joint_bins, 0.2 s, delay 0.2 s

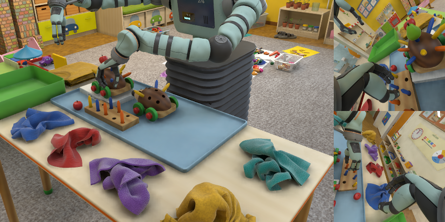R joints 77 56 -37 79 108 -90 22, 639 -216 266, -1 0 -100, 77 64 0, 32, tips 13 17 105, 20 61 105, 5 62 106. L joints 76 28 -52 77 89 -73 16, 586 -33 122, 0 0 -100, -48 87 0, 25, tips 12 -20 104, 20 -58 105, 5 -59 105. Torso joints 193. Base. Camera 1284 852 609, -66 -58 -47, -65 76 -1

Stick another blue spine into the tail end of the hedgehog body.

128 128 128 128 128 128 128 100 128 128 128 128 128 128 128 128 128 128 128 128 128 128 128 128 80 128 128 128 128 128 128 128 128 128 128 128 128 128
